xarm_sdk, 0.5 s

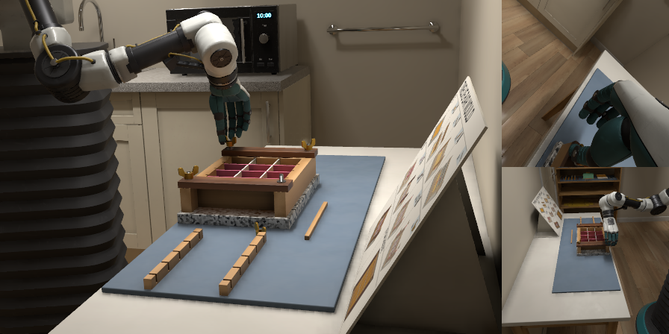R 433 -316 111, 0 0 -100, 23 97 0, 36, tips 15 20 125, 21 71 126, 4 71 126, -12 71 122, -27 73 109. Base. Camera 397 -1719 387, 6 97 -24, 100 -7 -4
arm.set_servo_cartesian([433.3, -315.8, 111.5, -179.7, 0.0, 166.9])
arm.set_gripper_position(323)
arm.move_thumb(14.5, 19.5, 124.8)
arm.move_index(20.5, 71.1, 125.5)
arm.move_middle(4.4, 70.9, 125.7)
arm.move_ring(-12.5, 71.0, 121.7)
arm.move_little(-27.4, 73.1, 108.9)
base.move(0.0, 0.0, 0.0)

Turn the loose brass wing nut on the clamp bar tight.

arm.set_servo_cartesian([469.1, -334.2, 111.3, -179.7, 0.1, 163.3])
arm.set_gripper_position(276)
arm.move_thumb(14.8, 25.2, 123.9)
arm.move_index(20.5, 71.4, 125.7)
arm.move_ring(-12.5, 70.6, 121.3)
arm.move_little(-27.1, 72.4, 109.6)
base.move(-0.1, 0.0, 0.0)
